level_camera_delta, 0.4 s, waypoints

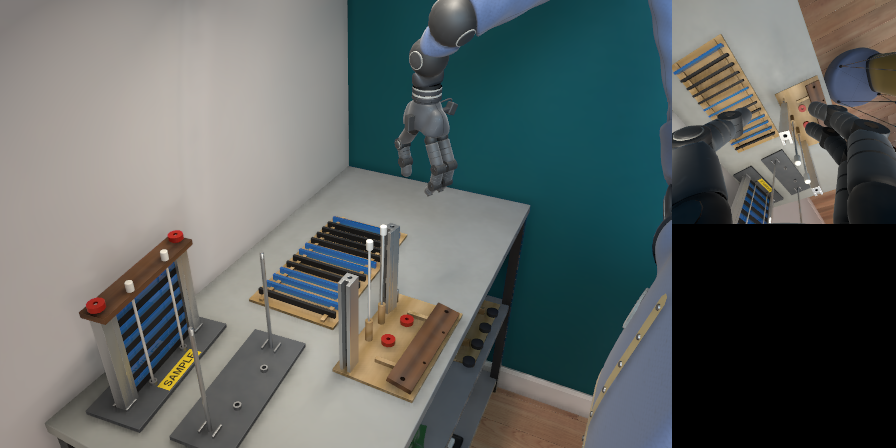R 177 580 1148, 1 100 1, 54 0 -84, 74, tips 0 -55 177, 15 41 178, -15 41 178. Base. Camera 907, -1 52 86, 100 2 0

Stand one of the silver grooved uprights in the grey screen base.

R430535440499464502472t500519500i500489500m500489500 B500500500
